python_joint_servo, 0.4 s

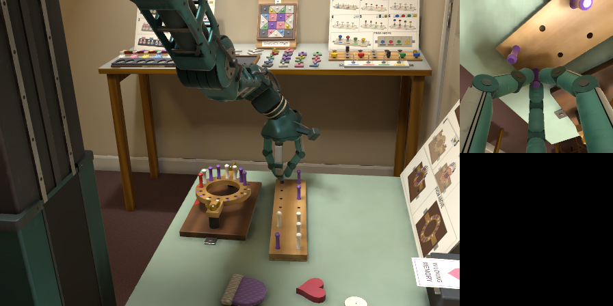R joints -81 35 39 -39 -55 -109, 215 494 45, 0 0 -100, -89 -45 1, 8, tips 0 -13 152, 11 6 152, -10 6 153. Torso joints 805. Base. Camera 336 -643 595, -19 90 -40, 98 19 -5
arm.servo_j([-1.414, 0.614, 0.684, -0.679, -0.965, -1.896])
arm.gripper.move(0.008)
arm.move_thumb(0.000, -0.013, 0.152)
arm.move_index(0.011, 0.006, 0.152)
arm.move_middle(-0.010, 0.006, 0.153)
torso.move(0.805)
base.move(0.000, 0.000, 0.000)

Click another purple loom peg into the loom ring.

arm.servo_j([-1.414, 0.612, 0.697, -0.676, -0.973, -1.904])
arm.gripper.move(0.000)
arm.move_thumb(0.000, -0.004, 0.148)
arm.move_index(-0.001, 0.000, 0.146)
arm.move_middle(0.002, -0.001, 0.146)
